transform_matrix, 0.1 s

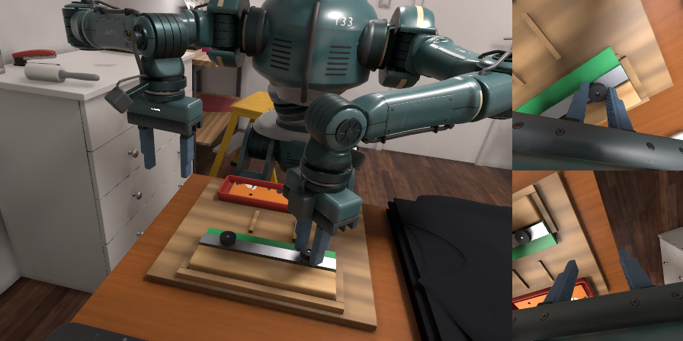R 452 -199 126, 0 1 -100, -12 -99 -1, 60. L 515 60 56, 0 0 -100, 73 69 0, 26. Base. Camera 936 34 400, -88 -14 -46, -20 98 8
right matrix: 0.993 -0.122 -0.002 0.452 -0.122 -0.993 0.006 -0.199 -0.003 -0.006 -1.000 0.126; gripper: 0.060
left matrix: -0.688 0.725 -0.002 0.515 0.725 0.688 -0.001 0.060 0.001 -0.003 -1.000 0.056; gripper: 0.026
base: 0.000 0.000 0.000

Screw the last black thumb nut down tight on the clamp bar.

right matrix: 0.993 -0.122 -0.003 0.452 -0.122 -0.993 0.006 -0.199 -0.003 -0.006 -1.000 0.126
left matrix: -0.758 0.652 -0.002 0.515 0.652 0.758 -0.001 0.060 0.001 -0.003 -1.000 0.056; gripper: 0.023
